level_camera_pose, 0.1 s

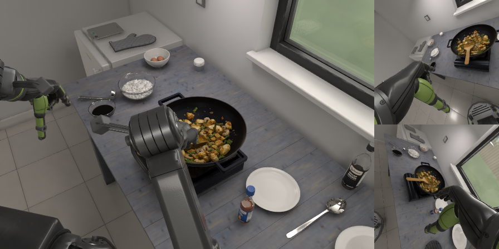R -43 506 414, -1 100 0, 22 0 97, 88, tips 15 -5 124, 21 97 125, 4 99 125, -12 99 122, -28 100 105. L -324 489 535, 0 100 0, -21 0 -98, 72, tips 15 12 123, 15 -106 124, 6 -44 75, -10 -40 68, -21 -39 61. Camera 984, -1 69 72, 100 1 0
R489626353499600500522500597088t500500500i500500500m500500500r500500500l500500500 L419622384500600500479500402072t500500500i500500500m500500500r500500500l500500500

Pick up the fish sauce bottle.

R491627355492600501527501596072t500509501i500493500m500492500r500493500l501495502 Lr500500499
